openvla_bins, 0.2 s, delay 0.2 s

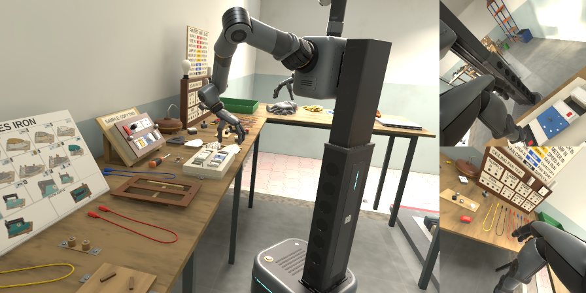R 412 -318 1868, -5 96 29, -83 -19 52, 96, tips 17 -13 122, 29 106 123, 6 107 125, -18 107 121. L 45 -27 1252, 1 96 28, -95 -7 29, 73, tips 14 -1 124, 28 -91 125, 6 -91 125, -13 -40 67. Base. Camera 463, 6 -95 -30

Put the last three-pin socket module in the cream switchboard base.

127 128 128 128 128 128 255 128 128 128 128 128 128 128 128 128 128 128 128 109 114 166 130 86 116 191 128 128 128 128 128 128 128 128 128 128 128 128 128 128 128
